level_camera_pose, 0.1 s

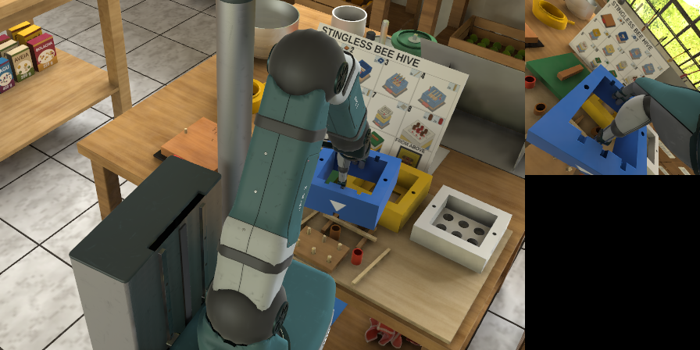R 221 883 1017, 1 100 2, 45 -2 89, 86, tips 14 0 126, 21 103 125, 4 98 127. Base. Camera 1053, 2 66 75, 100 -4 0
R555721504501600502545498589086t500500500i500500500m500500500 B500500500

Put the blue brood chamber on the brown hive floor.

R555720504501600502545498589096t506455477i500503498m497539484 B490500500
